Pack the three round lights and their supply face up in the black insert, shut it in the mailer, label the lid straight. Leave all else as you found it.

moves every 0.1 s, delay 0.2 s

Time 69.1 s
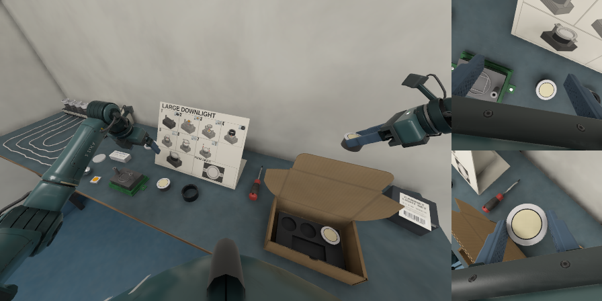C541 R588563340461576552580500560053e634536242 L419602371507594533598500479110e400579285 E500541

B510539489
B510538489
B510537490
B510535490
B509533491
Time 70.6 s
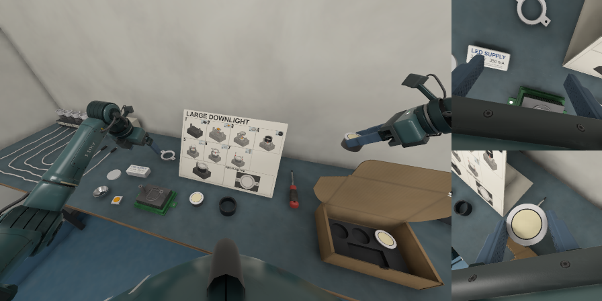C541 R588563340461576552580500560053e634536242 L419602371508594533598500479110e400579285 E500541

B501506498
hold
hold
hold
hold
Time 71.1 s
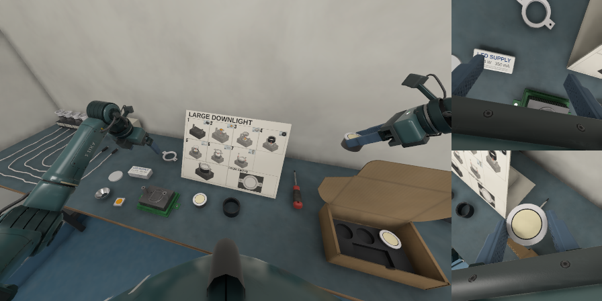C541 R588563340461576552580500560053e634536242 L419602371507594533598500479110e400579285 E500541

hold
R499487483 L489513501
R499475467500501500500 L478526502
R498472457500502500500 L471533502
R498481457 L471533502
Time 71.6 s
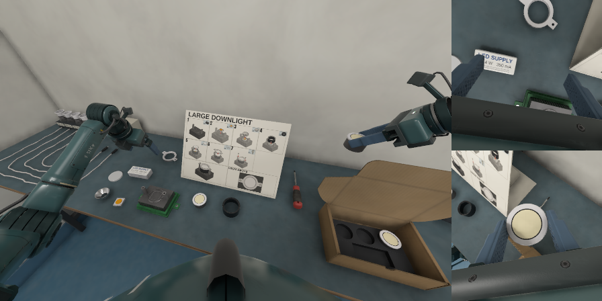C541 R588558333462576553581500559053e634532235 L415607371508594533598499479110e398579283 E500541

R500495457499501500500 L472533503
R500508458499501500500 L474530502
R501523464500502500500e485487454 L483519501
R504534473
R507543483500501500500
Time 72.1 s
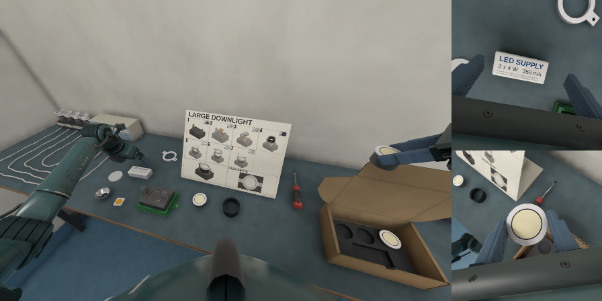C541 R588558312464576554583500556053e629521211 L402623373508594533598499479110e397581280 E500541

R508547489499501500500 L501499500500500501500
R507549494499502500500
R508551497
R509552499500502500500
R510552500
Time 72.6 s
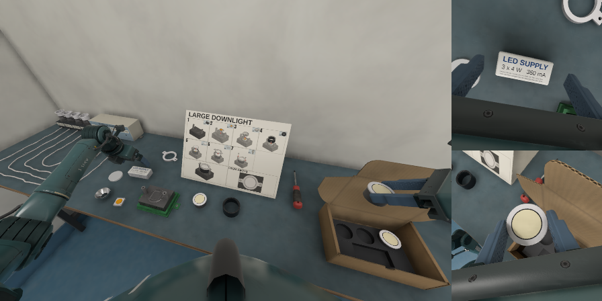C541 R592582307465576554584500554053e627519207 L402623373507594533598500479110e397581280 E500541

R509552499500502500500
R508552499e509514522
R508550499
R507547499500501499500
R505543499
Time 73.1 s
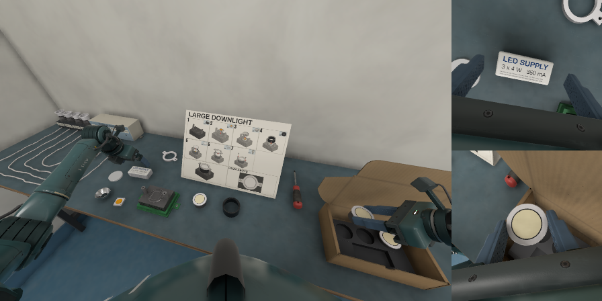C541 R596609307466576555585500552053e631524217 L402623372507594533598500479110e397581280 E500541

R503536499
R502521499
R501507499500501500500
hold
hold
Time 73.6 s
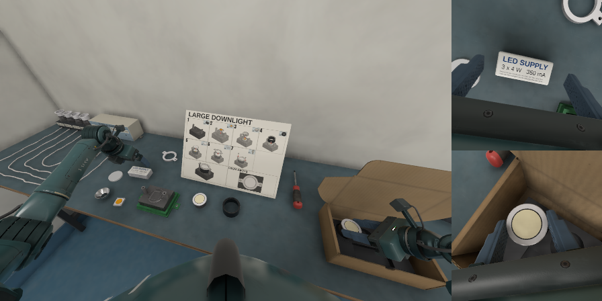C541 R598624306467576555586500551053e633529225 L402623372507594533598500479110e397581280 E500541

hold
hold
R500499501 L500501500
L500501501
R500499501
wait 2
